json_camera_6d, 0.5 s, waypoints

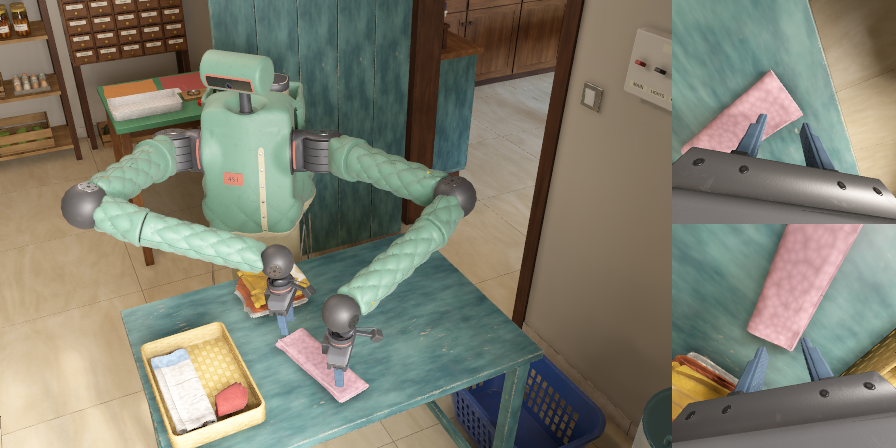R -132 270 1814, 9 84 54, -21 54 -81, 47. L 15 369 1657, 2 80 60, -22 59 -78, 47. Base. Camera 1282, -1 -84 -54
{"right": {"position": [-0.132, 0.270, 1.814], "rotation": [0.974, 0.040, -0.225, -0.210, 0.541, -0.814], "gripper": 0.047}, "left": {"position": [0.015, 0.369, 1.657], "rotation": [0.976, 0.113, -0.185, -0.215, 0.593, -0.776], "gripper": 0.047}, "base": [0.000, 0.000, 0.000]}

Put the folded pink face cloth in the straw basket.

{"right": {"position": [-0.124, 0.268, 1.831], "rotation": [0.936, -0.229, 0.267, 0.337, 0.363, -0.869], "gripper": 0.047}, "left": {"position": [0.030, 0.372, 1.666], "rotation": [0.938, -0.147, 0.314, 0.334, 0.624, -0.706], "gripper": 0.047}, "base": [0.000, 0.000, 0.000]}
